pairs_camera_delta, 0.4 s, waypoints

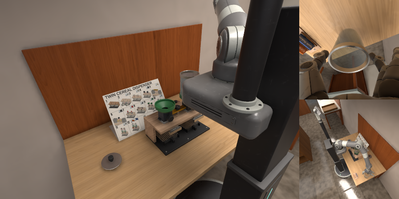R 647 -65 1173, 29 83 47, -4 -49 87, 124, tips 0 -75 176, 30 124 157, 0 73 178, -30 124 157. Base. Camera 678, -8 -87 -48

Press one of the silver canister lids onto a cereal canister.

rotation rx=-0.2 ry=-0.3 rz=+0.4 grip=-9 thumb thumb_x=+0 thumb_y=+4 thumb_z=+0 index index_x=+0 index_y=+0 index_z=+0 middle middle_x=+0 middle_y=-5 middle_z=+0 ring ring_x=+0 ring_y=+0 ring_z=+0 | base forward=+1 left=+0 turn_left=+0.0
